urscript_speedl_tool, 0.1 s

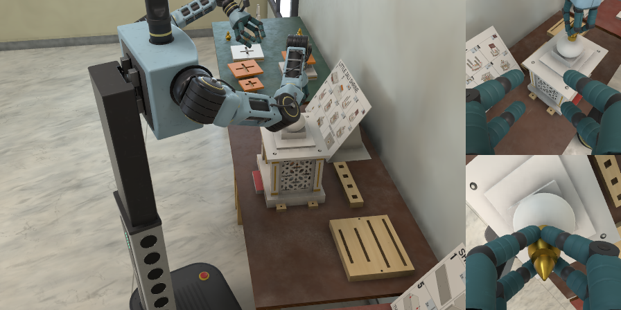R 189 863 1392, -1 100 0, 89 1 -46, 0, tips 19 -10 130, 19 5 128, -19 14 131, -19 -8 129. L 65 731 1646, 58 58 -57, -70 0 -71, 37, tips 19 27 131, 19 -27 131, -19 -27 131, -19 27 131. Base. Camera 1198, -2 62 79, 100 3 0

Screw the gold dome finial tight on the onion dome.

speedl(in_tool([-0.001, 0.003, 0.000, 0.00, 0.00, 0.00]), a=5) # right
rq_move(255) # right
set_thumb([0.005, -0.012, 0.008]) # right
set_index([0.000, 0.015, 0.015]) # right
set_middle([0.000, 0.009, 0.010]) # right
set_ring([0.000, -0.020, 0.018]) # right
speedl(in_tool([0.003, 0.002, 0.003, 0.00, 0.00, 0.00]), a=5) # left
rq_move(169) # left
set_thumb([0.000, 0.000, 0.000]) # left
set_index([0.000, 0.000, 0.000]) # left
set_middle([0.000, 0.000, 0.000]) # left
set_ring([0.000, 0.000, 0.000]) # left
set_base([0.000, 0.000, 0.00])
